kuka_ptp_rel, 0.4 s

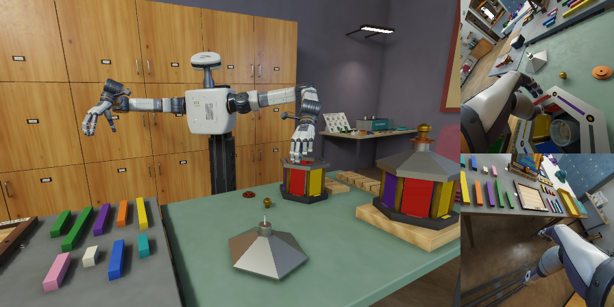R joints 94 57 -80 104 69 -77 47, 601 -271 283, 0 0 -100, 100 0 0, 96, tips 15 -12 123, 21 106 124, 4 106 125, -13 107 122, -28 104 102. L joints 43 100 -57 96 111 -36 -23, 469 562 163, 6 0 -100, -98 20 -6, 22, tips 15 -29 124, 24 -66 126, 7 -65 126, -10 -40 66, -22 -39 59. Torso joints 649. Base. Camera 1306 611 368, -91 -35 -21, -35 93 -4

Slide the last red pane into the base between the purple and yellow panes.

R: PTP_REL {A1 -0.01, A2 -0.06, A3 -0.01, A4 -0.06, A5 -0.01, A6 0.00, A7 0.00}
L: PTP_REL {A1 1.88, A2 -0.27, A3 1.58, A4 -2.20, A5 4.13, A6 -5.29, A7 -4.78}
L: GRIP(22.0)
